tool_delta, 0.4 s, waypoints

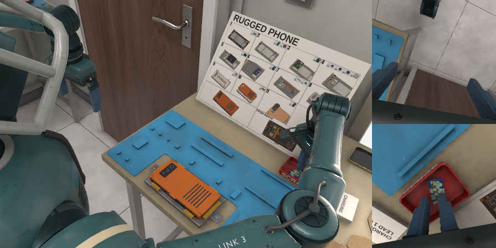R 327 629 516, 0 100 1, -34 -1 94, 15. L -262 513 644, -1 100 1, -84 -1 54, 110. Base. Camera 1495, 2 68 73, 100 -3 0

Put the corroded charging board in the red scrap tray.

R521490431500500500540 L500500500 B500500500
